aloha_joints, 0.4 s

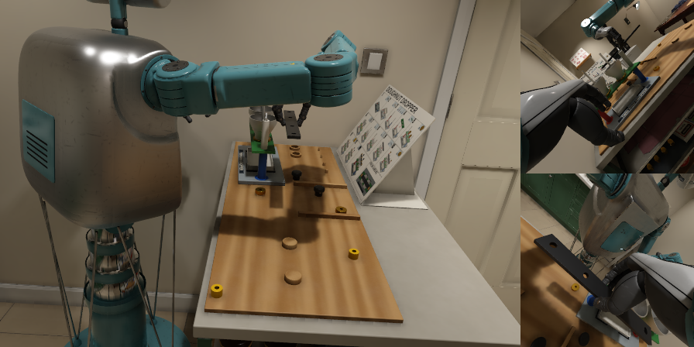R joints 113 58 -97 94 136 -100 -92, 399 -279 219, -3 -2 -100, -69 72 0, 26, tips 15 25 124, 20 66 125, 4 66 126. L joints 19 22 -4 139 64 -84 -17, 388 103 142, 20 -37 -91, -44 80 -42, 54, tips 15 -12 125, 21 -81 126, 4 -82 125. Torso joints 298. Base. Camera -442 -932 532, 68 61 -41, 69 -72 7
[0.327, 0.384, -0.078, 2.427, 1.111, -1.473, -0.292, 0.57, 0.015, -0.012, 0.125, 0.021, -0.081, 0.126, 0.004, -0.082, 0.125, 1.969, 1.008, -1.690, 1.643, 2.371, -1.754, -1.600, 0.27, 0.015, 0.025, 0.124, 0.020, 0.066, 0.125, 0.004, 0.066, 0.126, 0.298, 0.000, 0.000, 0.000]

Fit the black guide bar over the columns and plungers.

[0.324, 0.384, -0.078, 2.425, 1.112, -1.470, -0.297, 0.57, 0.016, -0.012, 0.125, 0.021, -0.081, 0.126, 0.004, -0.082, 0.125, 2.039, 0.718, -1.671, 1.404, 2.458, -1.771, -1.532, 0.11, 0.018, 0.058, 0.112, 0.021, 0.048, 0.118, 0.004, 0.052, 0.121, 0.299, 0.000, 0.000, 0.000]
